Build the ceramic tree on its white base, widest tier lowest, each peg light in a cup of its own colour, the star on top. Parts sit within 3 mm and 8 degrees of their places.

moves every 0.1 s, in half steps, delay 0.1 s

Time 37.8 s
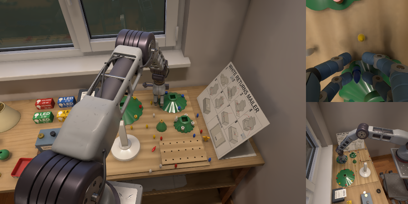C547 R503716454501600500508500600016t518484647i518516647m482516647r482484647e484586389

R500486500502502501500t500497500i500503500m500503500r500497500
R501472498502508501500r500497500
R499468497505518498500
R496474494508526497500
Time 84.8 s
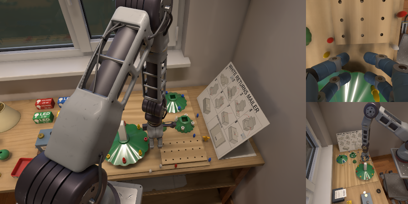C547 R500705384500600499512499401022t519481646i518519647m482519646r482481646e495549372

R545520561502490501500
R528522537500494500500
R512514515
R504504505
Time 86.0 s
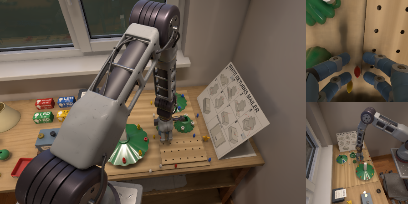C547 R508718395500600500518500402015t519484646i518515647m482517646r482485647e500563376

Rt500504500i500495500m500496500r500505500
Rt500504500i500496500m500496500r500505500
R499500502t500504500i500495500m500496500r500505500
R497486501502496501500t500504500i500495500m500501500r500500499
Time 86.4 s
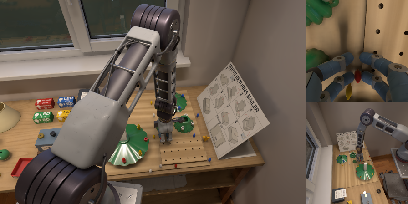C547 R509719395500600500518500402006t519489646i518510646m482514647r482488647e500564377

R494468499502490501500t500504500i500495500r500500499
R483450494500482500500t500504501i500495500
R468442488500472500500t500504500m500499500
R450442483500466500500t500501499i500498499m500497499r500502499
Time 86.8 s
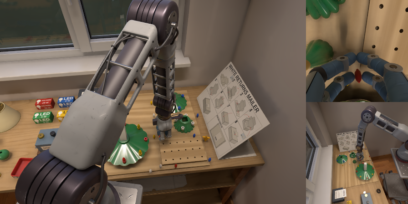C547 R505710394500600500530500405000t519493647i518507647m482515647r482488646e496555374

R441446483500464500500t500505497i500491496m500490497r500509497
R435454482500464500500t500502498i500495497m500495498r500505498
R438466484500468500500
R453488487500478500500
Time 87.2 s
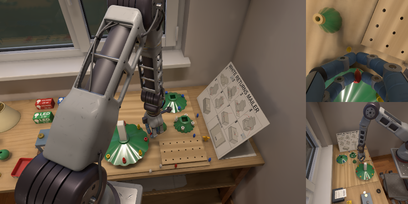C547 R492701390500600501553501415000t519493646i518505646m482514646r482489646e486545373

R472506493499486502500
R488508496r500504499
R496504498500498500500
R500500500
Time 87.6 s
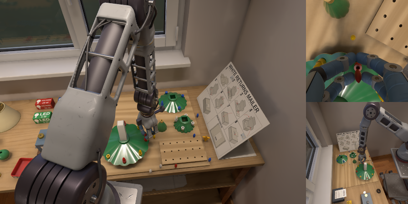C547 R489701389500600501558501419000t519493646i518505646m482514646r482489646e484545374

hold
hold
hold
R501504498
R501508498
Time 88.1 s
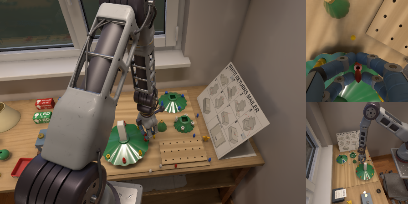C547 R489702389500600501558500419000t519493646i518505646m482514646r482489646e484545374

R501514498
R500518500
R500518500t500499500i500500499m500497499r500502499
R500514500t500495500i500506500m500499500r500498500
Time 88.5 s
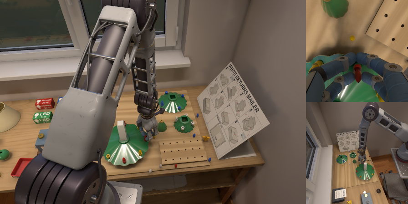C547 R489705389500600500558500419000t519492646i518506646m482514646r482489646e485548375

R500510500t500493500i500509500m500502500r500496500
Rt500494501i500509501r500496500
hold
hold
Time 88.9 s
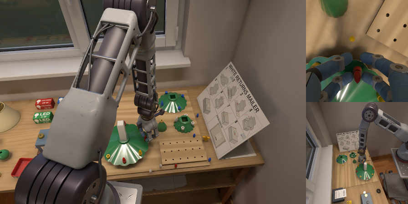C547 R489706389500600500558500419013t519485647i518514646m482515646r482485646e485550376

R504486505500498500500t500498500i500502500m500502500r500498500
R512476513500494500500t500496500i500504500m500503500r500497500
R530492533500486500500r500497500
R547518553500478500500
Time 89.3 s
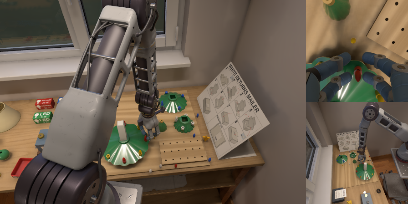C547 R493704394500600501564500423021t519481647i518518646m482518646r482482646e486548375

R544532550498478499500
R530530533498484499500
R514520516500492500500
hold
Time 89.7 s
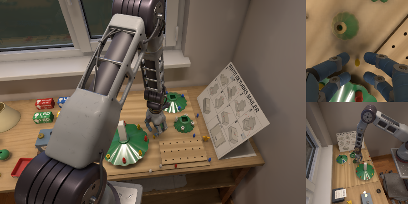C547 R498709400500600500571500429022t519481647i518519646m482518646r482481646e490555377

hold
hold
R500520500
R500540500t500502500i500499500m500499500r500501500
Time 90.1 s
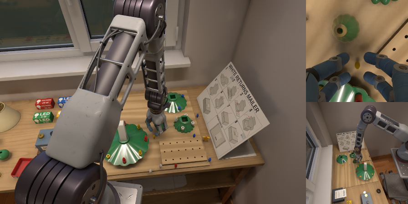C547 R498712400500600500571500430022t519481647i518519646m482518646r482481646e490556378

R500550500t500506500i500495500m500496500r500505500
R500542500
R500526500t500506500i500495500m500496500r500505500
R500510500t500506500i500495500m500496500r500505500
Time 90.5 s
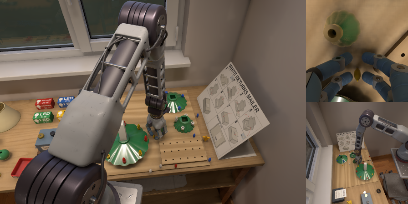C547 R498719400500600500571500429011t519487647i518514647m482515646r482486647e492564381

Rt500506500i500495500m500496500r500505500
R500496500500498500500t500506500i500495500m500496500r500505500
R498474499500494500500t500505500i500495500m500501500r500500499
R495450502500490500500i500495500r500499499
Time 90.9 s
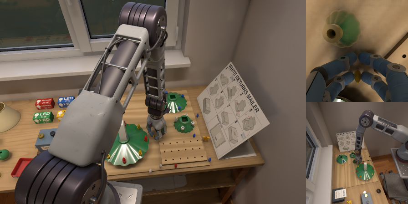C547 R498717400500600500572500431000t519494647i518509647m482514647r482488647e491562380

R480426503500478500500t500501499i500499499m500498499r500503499
R461416505500468500500t500505497i500493496m500491497r500510497
R438422507500464500500t500504498i500495497m500493498r500508498
R421440509500464500500m500493498
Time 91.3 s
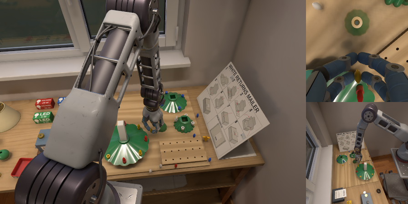C547 R491701401500600501584500446000t519495646i518508646m482513647r482489647e483548375

R406460508500462500500
R398472506499462502500
R393484506497464501500
R392494505500464500500
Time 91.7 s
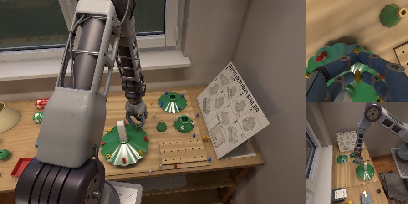C547 R470695402500600500596500471000t519495647i518508646m482513647r482489647e467541375

R391502507500464500500
R393506506499464502500
R398516506499464502500
R409522507500466500500i500496499
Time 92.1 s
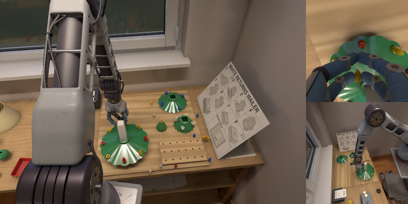C547 R448696403500600500600500497000t519495647i518508646m482513647r482489647e450543377

R436526506500476500500
R464526504499486502500
R486518502501494503500t500502499i500496498
hold
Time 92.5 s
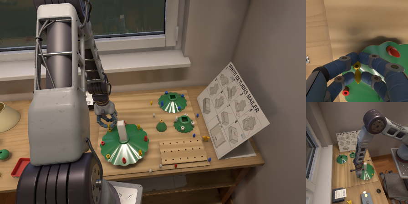C547 R439701404500600500600500510000t519495647i518508646m482513647r482489647e443547379

hold
hold
hold
R502504501
R504510502
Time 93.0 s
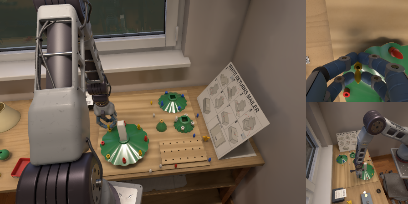C547 R439701404500600500600500510000t519495647i518508646m482513647r482489647e443547379

R502516501
R500518500m500494498
R500518500t500499499i500500499m500496498r500504498
R500514500t500493500i500505500m500499499r500499499
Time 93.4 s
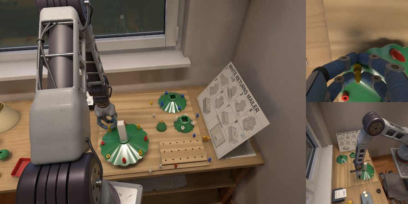C547 R439704405500600500600500510000t519495647i518508646m482513647r482489647e443550381

R500508500t500489500i500508501m500502500r500496500
R500504500r500496500
Rm500502500r500497500
hold
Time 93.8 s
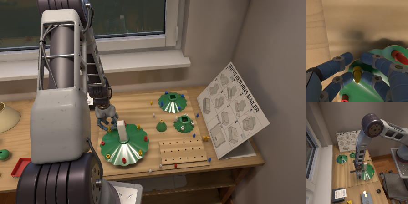C547 R439706405500600500600500510014t519485646i518515647m482515647r482485647e443551382

R500498500t500499500i500502500m500502500r500498500
R500484504500498500500t500497500i500503500m500504500r500497500
R503472515500494500500m500503500r500497500
R516474544501486498500
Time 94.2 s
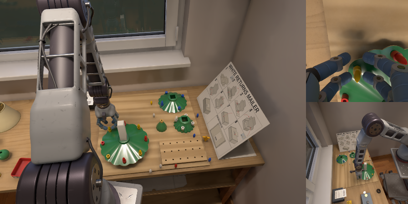C547 R439703406500600500599500511020t519482646i518518647m482518647r482482647e443549381

R530486574501478498500
R548496590500470500500
R563502593500466500500
R576508588500464500500
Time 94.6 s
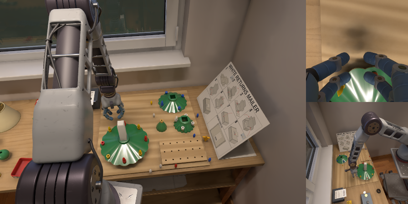C547 R448702423500600500595500531022t519481646i518519647m482519647r482481647e451553383

R581510584500464500500
R585512580500466500500
R586512578500466500500
R589512577501466498500
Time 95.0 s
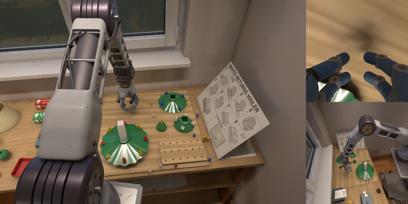C547 R466704440500600499584501554022t519481646i518519647m482519647r482481647e462563387

R589512577501466498500
R584514577502466501500
R578514571502468501500
R556516553501476498500
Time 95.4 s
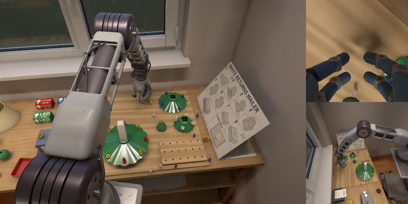C547 R483707456499600500569501572022t519481646i518519647m482519647r482481647e473577390

R533518533501486498500
R512514515
R506506505502498501500
hold
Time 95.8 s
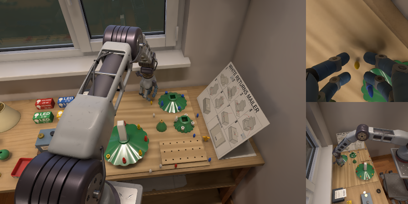C547 R488710460500600500564500577022t519481646i518519647m482519647r482481647e475584391

hold
R498518499
R499540497t500501500i500497500m500498500r500502500
R499550497t500505500i500494500m500495500r500505500
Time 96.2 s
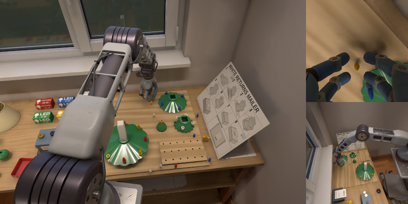C547 R488713460500600500564500577021t519481646i518518647m482519647r482481647e475587392

R501544498
R500526500501500498500t500505500i500494500m500495500r500505500
R500512500t500505500i500494500m500495500r500505500
R500500500t500505500i500494500m500495500r500505500
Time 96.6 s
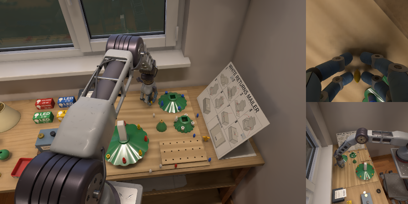C547 R488719460500600500564500577008t519487646i518511647m482513647r482487647e475592392

R500498500t500505500i500494500m500499500r500501500
R496486495500496500500t500505500i500495499
R488474489500492500500t500505500m500500499r500500499
R464462473500482500500t500501499i500496498m500495498r500505498
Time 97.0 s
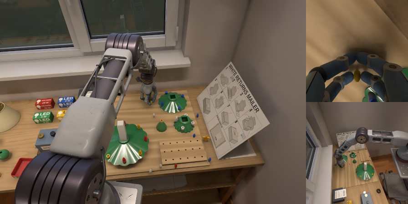C547 R487717459500600500562499579000t519493647i518506647m482513647r482487647e474588392

R441462452500472500500t500502498i500494497m500492497r500508497
R425460437498464499500
R422462429497462501500m500493498r500507498
R419462425497462501500
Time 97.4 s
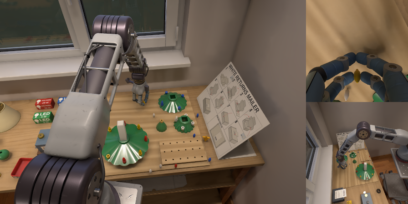C547 R471708445500600500539500592000t519492646i518505646m482512647r482488647e466571389

R423464422500462500500
R425466419500460500500
R428468416497460501500
R432472413497460501500
